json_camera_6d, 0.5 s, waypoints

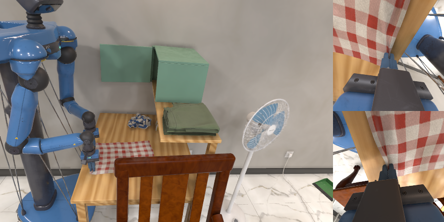R -435 339 1220, -4 87 49, 98 -7 20, 6. L -495 233 1404, -3 87 49, -95 12 -29, 4. Base. Camera 932, 10 -87 -47
{"right": {"position": [-0.435, 0.339, 1.220], "rotation": [-0.207, -0.483, 0.851, 0.978, -0.070, 0.198], "gripper": 0.006}, "left": {"position": [-0.495, 0.233, 1.404], "rotation": [0.310, 0.476, -0.823, -0.950, 0.123, -0.286], "gripper": 0.004}, "base": [0.000, 0.000, 0.000]}

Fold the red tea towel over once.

{"right": {"position": [-0.426, 0.328, 1.214], "rotation": [-0.206, -0.488, 0.848, 0.978, -0.100, 0.180], "gripper": 0.000}, "left": {"position": [-0.486, 0.218, 1.399], "rotation": [0.309, 0.483, -0.819, -0.951, 0.156, -0.266], "gripper": 0.000}, "base": [0.000, 0.000, 0.000]}
